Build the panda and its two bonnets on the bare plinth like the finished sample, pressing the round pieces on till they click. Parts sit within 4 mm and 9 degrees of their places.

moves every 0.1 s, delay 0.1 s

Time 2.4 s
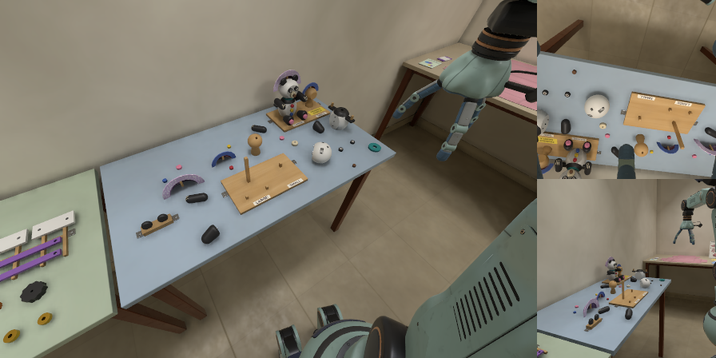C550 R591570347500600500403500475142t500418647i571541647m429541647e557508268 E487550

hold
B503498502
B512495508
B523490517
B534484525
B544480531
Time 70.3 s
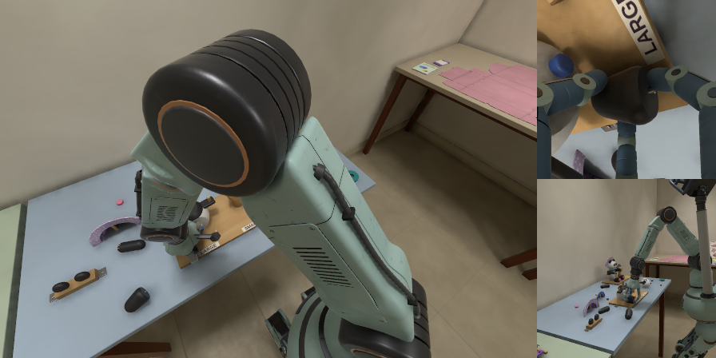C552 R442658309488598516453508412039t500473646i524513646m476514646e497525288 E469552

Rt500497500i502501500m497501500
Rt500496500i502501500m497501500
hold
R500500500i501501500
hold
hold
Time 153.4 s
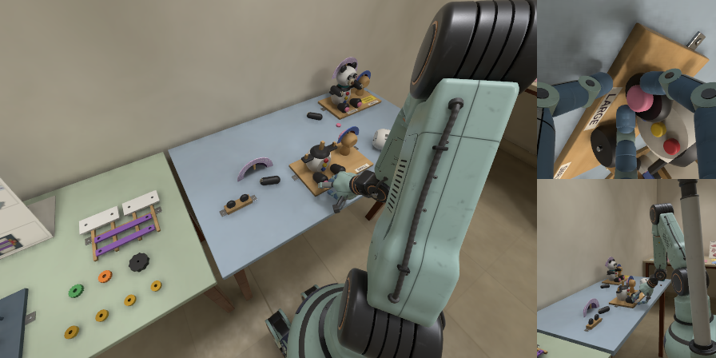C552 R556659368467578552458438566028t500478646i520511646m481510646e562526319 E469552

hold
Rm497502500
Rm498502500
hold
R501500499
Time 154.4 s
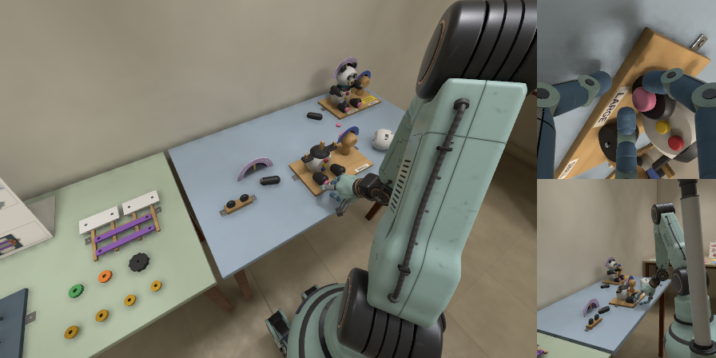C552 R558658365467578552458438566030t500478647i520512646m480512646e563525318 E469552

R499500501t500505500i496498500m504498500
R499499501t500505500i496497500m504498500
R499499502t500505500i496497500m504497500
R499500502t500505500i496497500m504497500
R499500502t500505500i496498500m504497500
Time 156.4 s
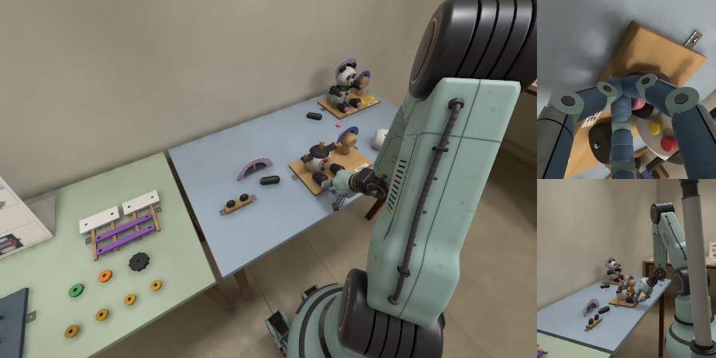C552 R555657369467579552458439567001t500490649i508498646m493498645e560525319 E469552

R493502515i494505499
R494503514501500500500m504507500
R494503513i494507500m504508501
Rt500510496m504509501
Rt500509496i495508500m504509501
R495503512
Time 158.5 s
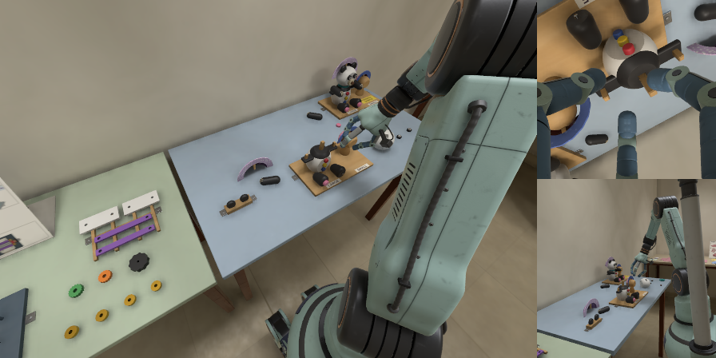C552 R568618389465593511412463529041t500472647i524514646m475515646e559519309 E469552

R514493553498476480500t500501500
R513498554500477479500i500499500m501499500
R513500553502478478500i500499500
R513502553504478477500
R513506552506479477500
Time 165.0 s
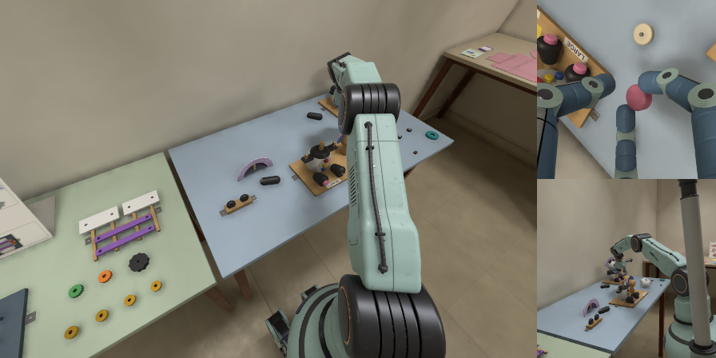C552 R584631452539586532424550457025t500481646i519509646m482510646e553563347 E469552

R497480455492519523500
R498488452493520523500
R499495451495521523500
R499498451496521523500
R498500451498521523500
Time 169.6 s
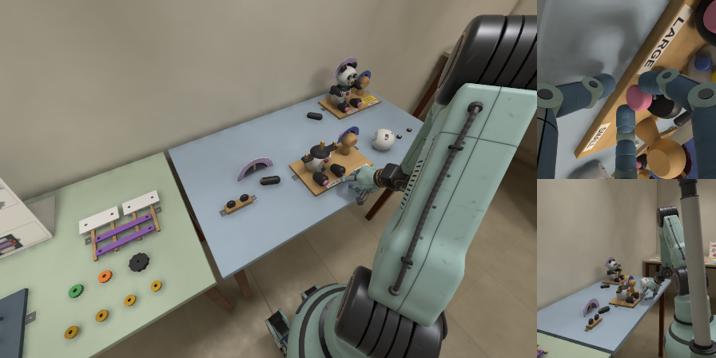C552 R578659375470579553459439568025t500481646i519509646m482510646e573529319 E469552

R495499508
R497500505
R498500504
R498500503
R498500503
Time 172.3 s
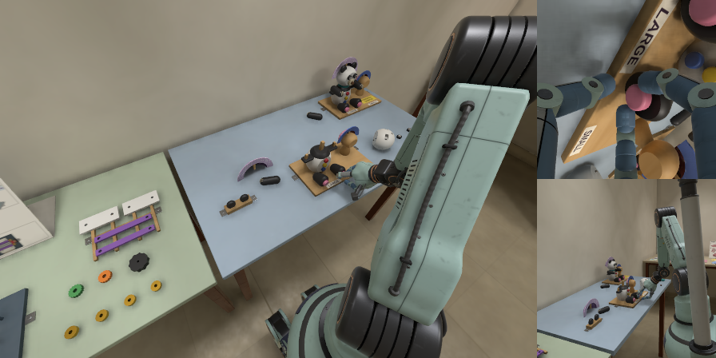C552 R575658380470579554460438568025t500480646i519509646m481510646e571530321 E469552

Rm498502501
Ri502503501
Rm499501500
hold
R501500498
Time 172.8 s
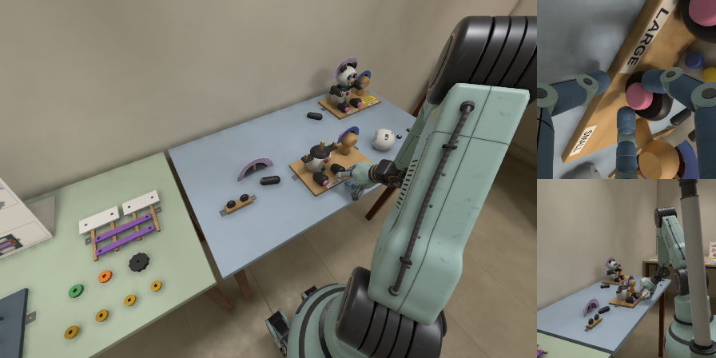C552 R575658380470579554460438568033t500475647i521511647m479512647e571530321 E469552

R504500493i501503500
R505500491t500505500i496498500m505497500
R503500494
Rt500506500i496497500m505497500
R499499501t500506500i495497500m505497500
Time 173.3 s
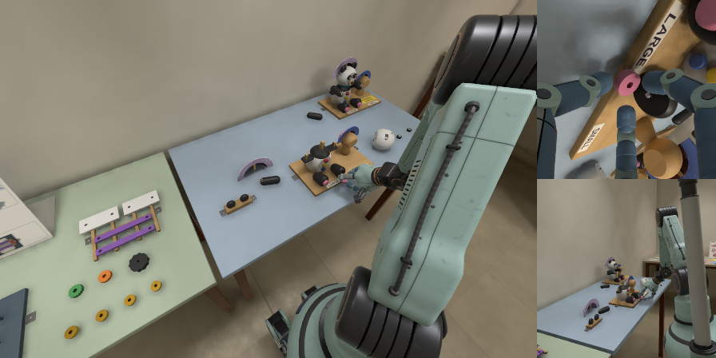C552 R576658377470579554460438568027t500479647i519512647m481510647e572529320 E469552

R499499502t500505500i495497500m505497500
R499500502t500506500i495497500m505497500
R499500502t500506500i495497500m505497500
Rt500506500i495497500m505497500
R500499501t500506500i495497500m505497500
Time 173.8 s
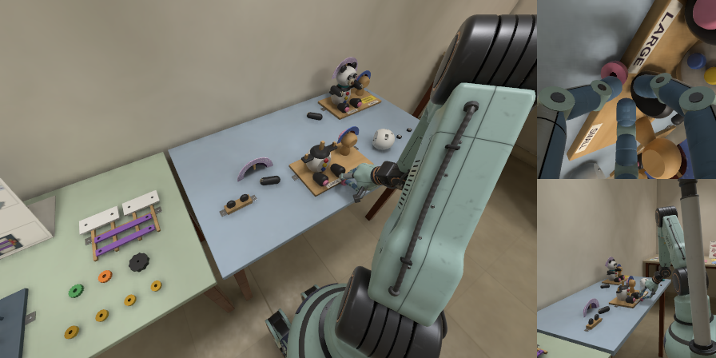C552 R576658378470579554460438568011t500488647i513508647m488506647e571529320 E469552

R500499501t500506500i495497500m506497500
R499500501i495497499m505497499
R499500501t500502499i498498499m503498498
Rt500508496i490493494m511493493
R499501502t500506497i493495496m508495496
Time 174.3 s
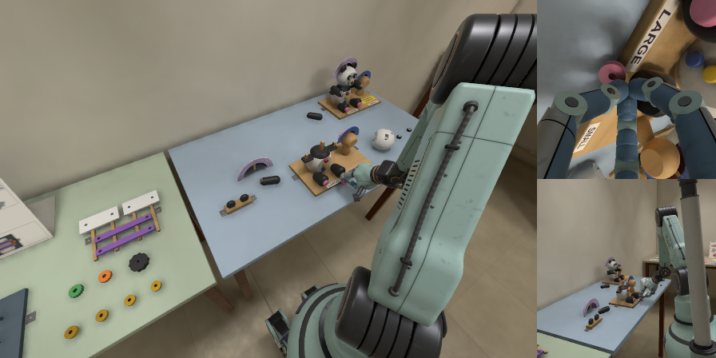C552 R575658378470579554460438568000t500494647i508505648m493505648e571529320 E469552

R499500503t500505498i494496497m507496497
R498500503
R497501505
R497501506
R496500507i495496497m506496496
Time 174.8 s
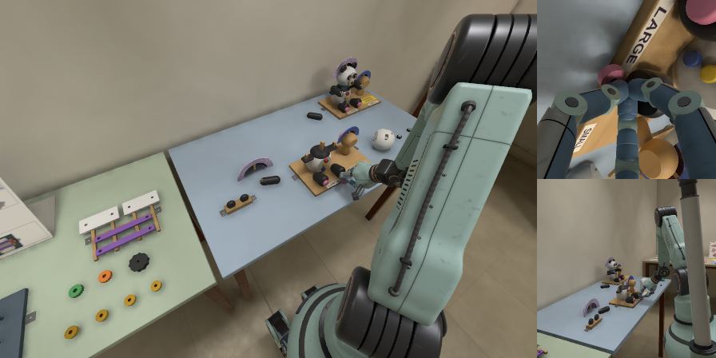C552 R574658380470579554460438568000t500495647i507505647m494505648e570529320 E469552

R495500508i495497497
R495501509t500504497i495498497
R495501510500500500500m506499497
R494502510
Rt500506497i496502499m505501498
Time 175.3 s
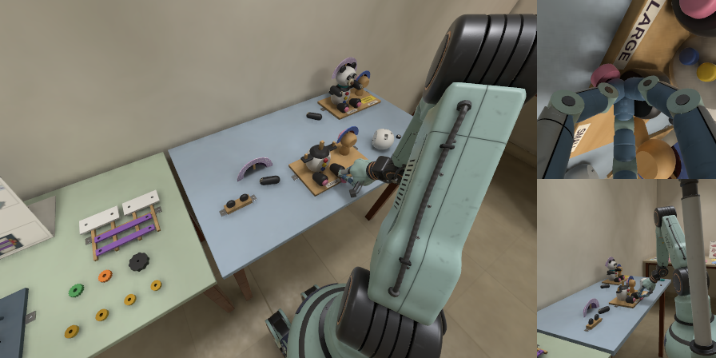C552 R573657382470579554460439568000t500491648i507500646m493500646e569529321 E469552

Ri496503499m505503498
Rt500506497i496504499
hold
Ri497504500
R496502507i497505500m505504499
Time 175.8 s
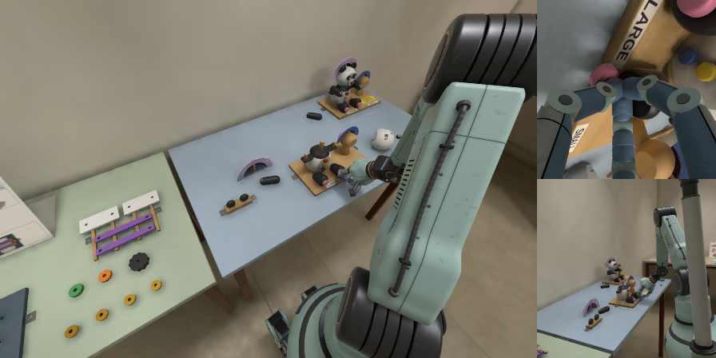C552 R573657383470579553460439568000t500491647i507499645m493499645e568529321 E469552

R497501505t500505497
R498501504m504504499
R499500502
R499498501m504504499
R500498500t500504498
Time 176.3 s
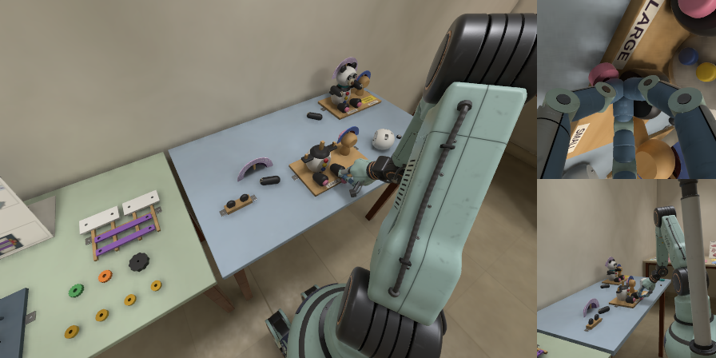C552 R573657382470579553460439568000t500491647i507501645m493501645e569529321 E469552

R500498499i497503499
R501498499
R501498499
R501497499
R501496498
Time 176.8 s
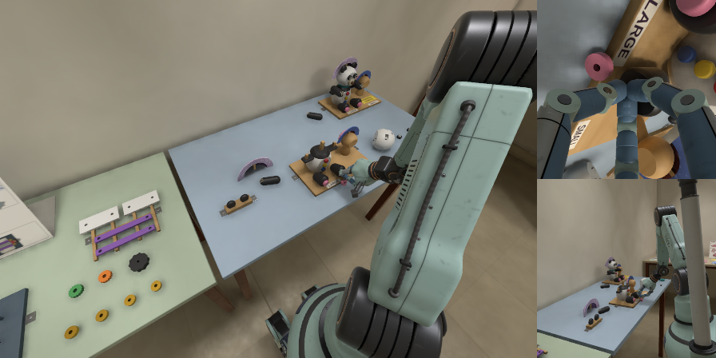C552 R574656381470579554460439568000t500492646i507504645m494504646e569528319 E469552

R502493496t500503499
R503490495
R504487493
R504486492t500499501i500502501m500501501
R504488492
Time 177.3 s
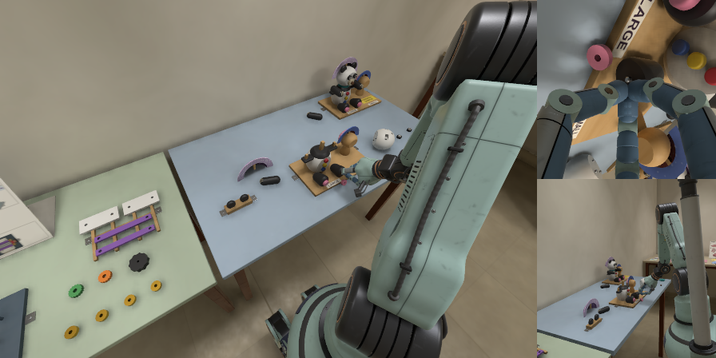C552 R575652378470579554460438568000t500493646i507505645m494505646e569525316 E469552

R503492494m501500500
R502496497t500501500i499500501
Rt500502500i498499500
Rt500501500m502500500
Rt500501499i497499498m503499498
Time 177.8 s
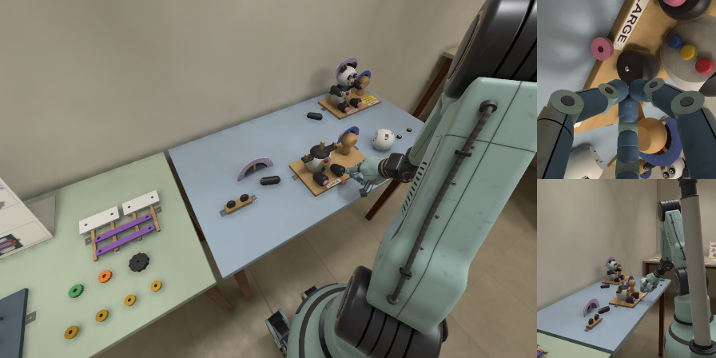C552 R577648376470579554460438568001t500493647i507507647m493506647e568522312 E469552

R498500503t500501498i497499497m503499497
R493498509501499501500t500490500i507505499m493505499
R489497514502498501500t500477501i520512501m479513501
R488497515502498501500t500475501i525515501m474515501
R490497512501499502500t500478500i520511501
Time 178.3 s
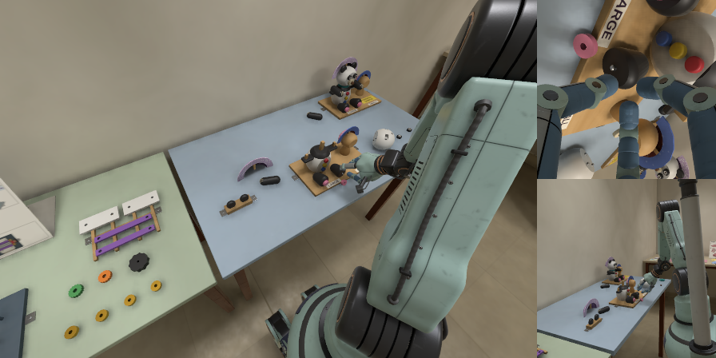C552 R573647380468578555460437566029t500478647i518513647m482513647e567523313 E469552

R495498506i511505500m489505500
R499500502t500494500
Rt500499500i501499500m499499500
R500500500
R499501501
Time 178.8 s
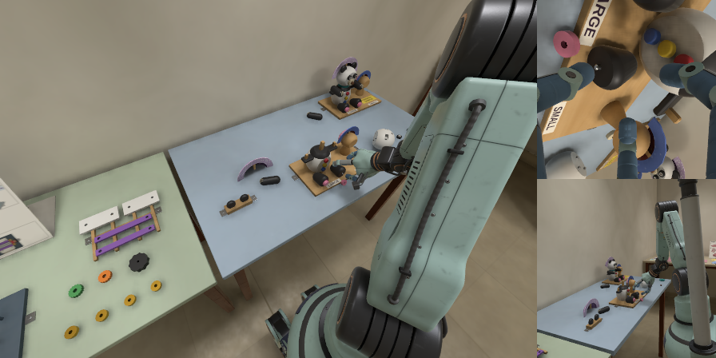C552 R571646383467577555460436566061t500461647i533520647m467520647e566523314 E469552

R498505503501500500500
R497508505i500499500m500499500
R496509506
R496509506
R497508504
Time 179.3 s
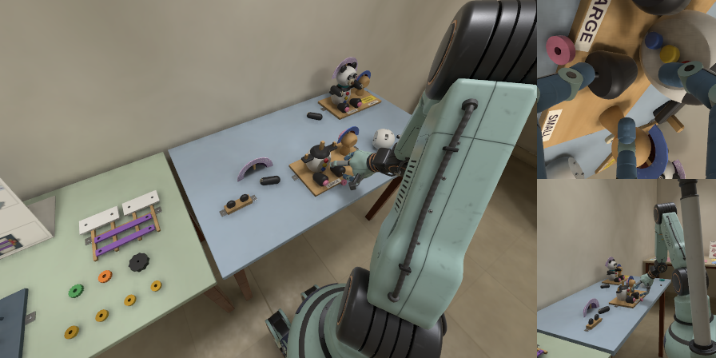C552 R570650385467576555461435565061t500462647i533519647m467519647e566525317 E469552

R498507504
R498506504
R498505503
R499503501
hold
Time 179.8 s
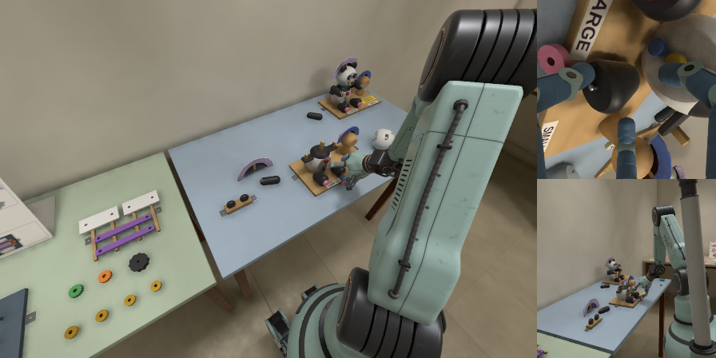C552 R568653387467576555461435565061t500462647i533519647m467519647e566528320 E469552

R501500498
R502499496
R503499496
R503500495
R503500495
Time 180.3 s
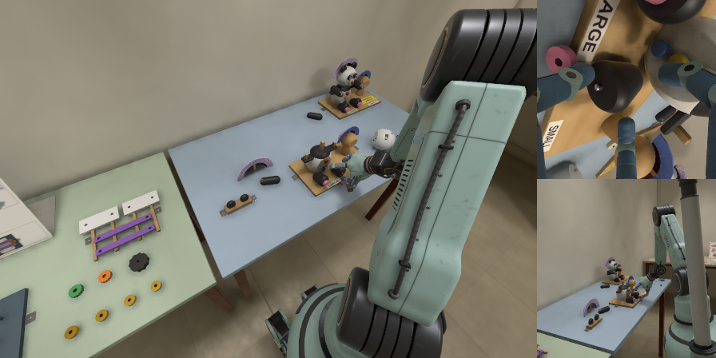C552 R569653385467576555460435565061t500462647i533519647m467519647e567528320 E469552

R503499495
R503499495
R503499495
R502499496
R502498496
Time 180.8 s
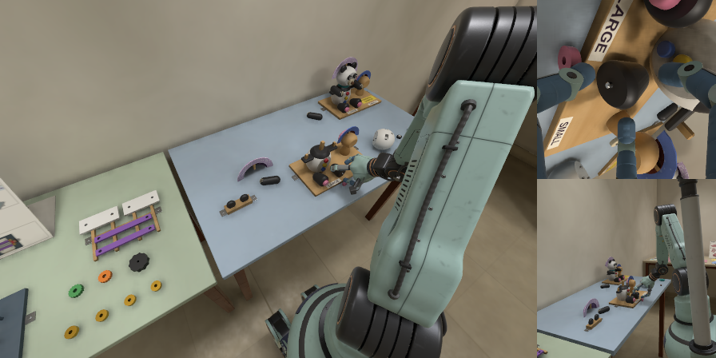C552 R571653382467576555461435565060t500462647i533519647m467519647e568527318 E469552

R503495495
R504493494
R503491495
R501490497
R501490497
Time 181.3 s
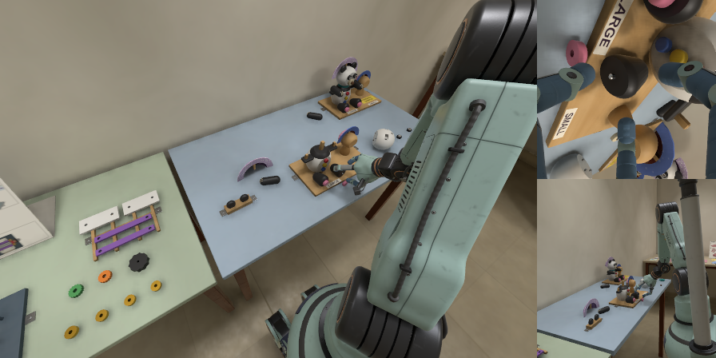C552 R573649380467576555461435565060t500462647i533519647m467519647e568525315 E469552

R502492497
R501495499
hold
hold
hold
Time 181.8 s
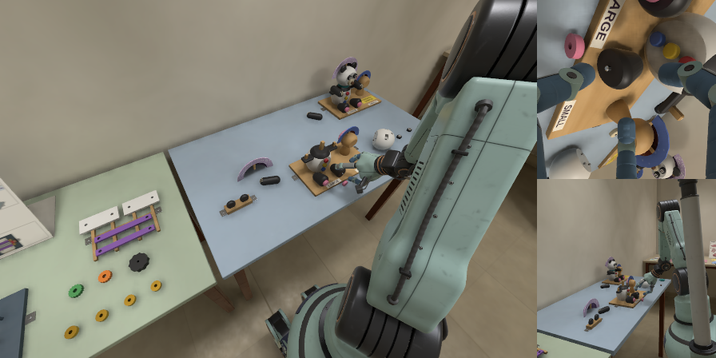C552 R573646379467576555460435565060t500462647i533519647m467519647e567522313 E469552

hold
hold
R498503506
R496507512
R495509512
R494509511
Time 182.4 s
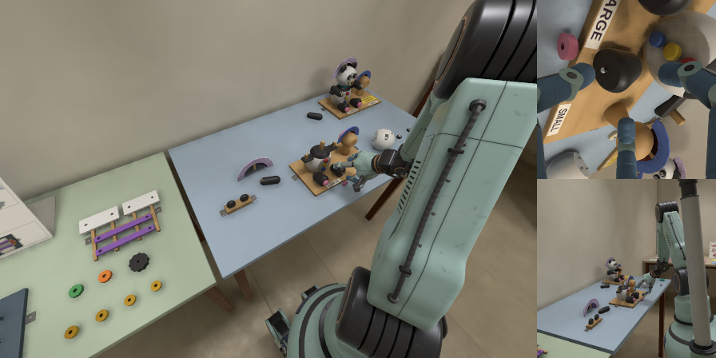C552 R572648382467576555460435565060t500462647i533519647m467519647e567524315 E469552

R495510508
R497510506
R498509504
R499507502
hold
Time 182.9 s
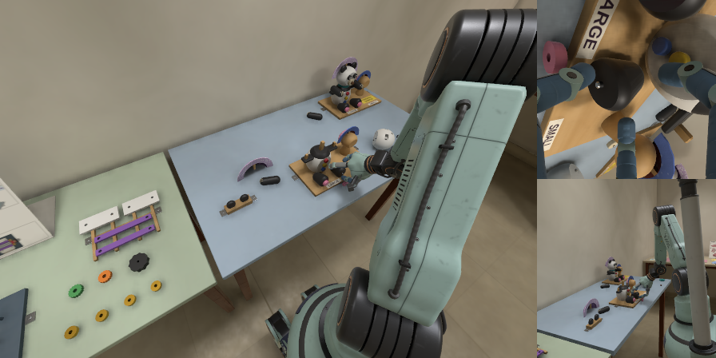C552 R570653386467576555461435565060t500462647i533519647m467519647e567528320 E469552

R501501498
R502500496
R503499495
R503498495
R502499495
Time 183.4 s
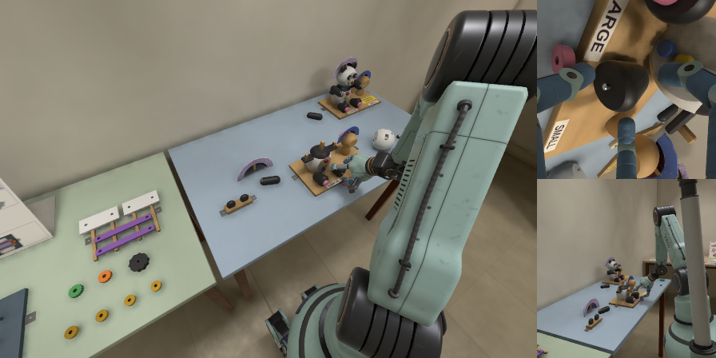C552 R571654384467576555461435565060t500462647i533519647m467519647e568528320 E469552

R502500495
R503500495
R503500495
R503500495
R503499495
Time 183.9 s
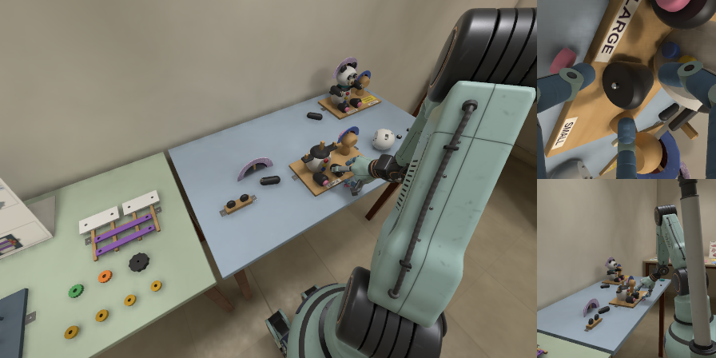C552 R572653382467576555460435565060t500462647i533519647m467519647e569527319 E469552

R503498495
R503495495
R503491495
R502486496
R501484497
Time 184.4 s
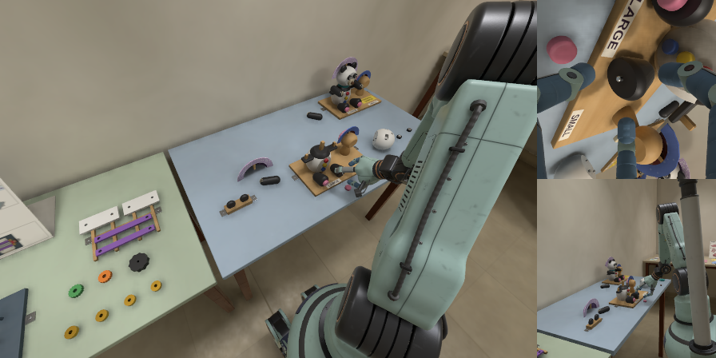C552 R574650379467576555461435565060t500462647i533519647m467519647e569525316 E469552

R501490498499499500500
R501496500
R500500501500500500500
hold
hold
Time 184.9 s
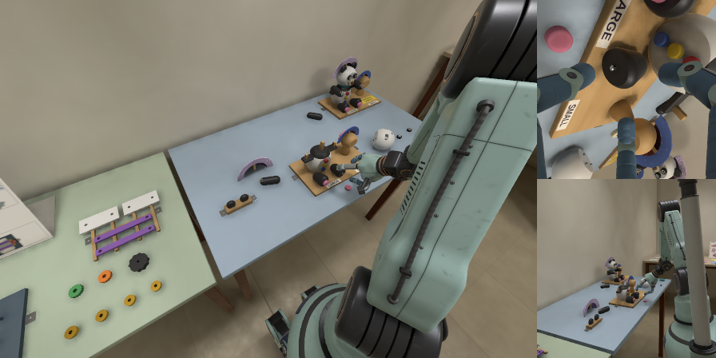C552 R574647378467577555460436565060t500462647i533519647m467519647e568523313 E469552

R503502500495508508500
R506504499491516517500
R506504499489519520500
R506504499488519520500
R505504499487519520500
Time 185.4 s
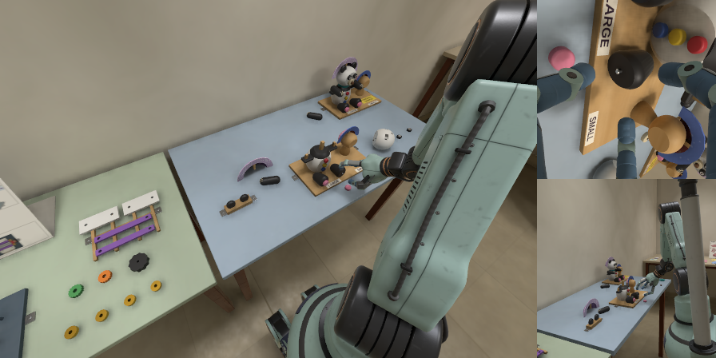C552 R576648378461576552491440580060t500462647i533519647m467519647e571525314 E469552

R505503500487519519500
R505504499486518519500
R505504499486518519500
R505504499486519518500
R505503500485518518500
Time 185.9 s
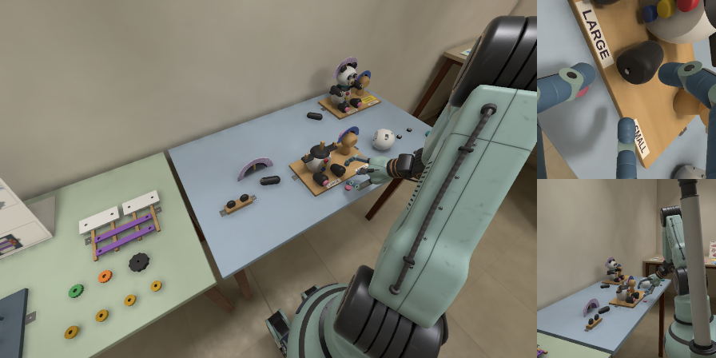C552 R579650378452574548539469587060t500462647i533519647m467519647e577529317 E469552

R505503500484518518500
R505504499484518518500
R505504499484518518500
R504503500483517517500t500506500i494496500m506497500
R504503500482517516500t500503499i496497499m504498499
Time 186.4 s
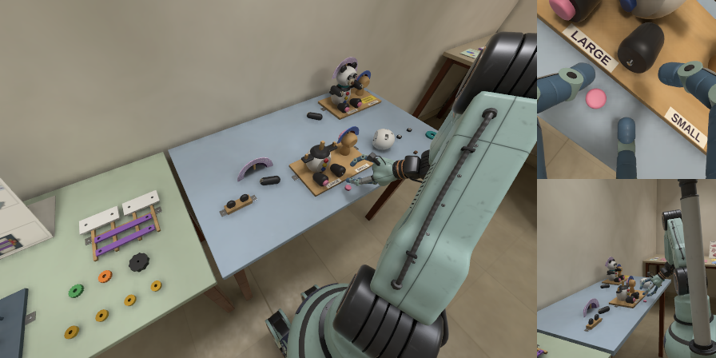C552 R581652377443570543570513571060t500462647i533519647m467519647e582533320 E469552

R505504500482517516500t500510497i487492496m513493496
R505504499482517516500t500505500i495497500m505497500
R505504499481517516500t500503501i497498501
R505504499480517516500t500502502m501499502
R505504500480516515500t500504499i493496498m507496498
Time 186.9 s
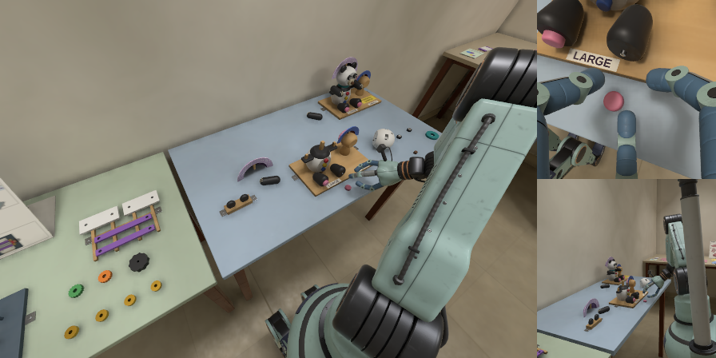C552 R583654377436567537577555533041t500471646i524514647m475514646e587539322 E469552

R505504500480516515500t500513495i483490492m517490492
R505504499480516514500t500501500i501501500m499500500
R506504499479515514500t500497502
R505504499480514513500m491505504
R503503500488509508500
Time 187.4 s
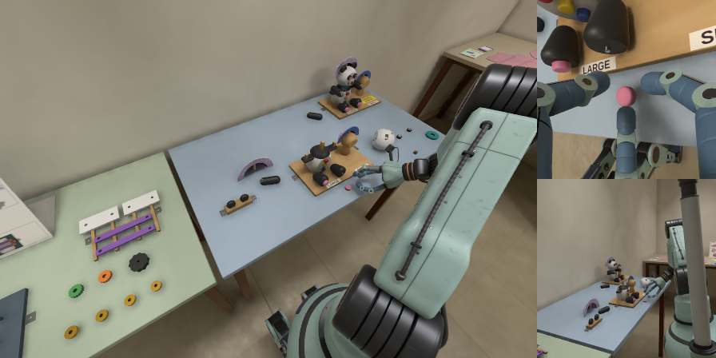C552 R586656377429563531561577485033t500475646i521512646m479512646e593545324 E469552

R501501500496503503500
hold
hold
R491502497
R482504494
